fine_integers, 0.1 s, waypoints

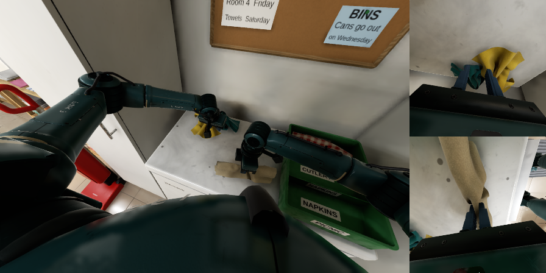R 412 -39 70, 1 -1 -100, -99 -15 -1, 7. L 580 127 92, 42 -6 -91, 13 99 -1, 35. Base. Camera 104 24 582, 62 20 -75, 31 -95 0
41150,-3858,6957,23784,-20516,305,748,58048,12675,9248,1711,27044,-450,3543,0,0,0

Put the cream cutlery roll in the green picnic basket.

41026,-3824,8714,23799,-20360,275,566,58070,12681,9347,1657,27040,-452,3543,4,-10,0
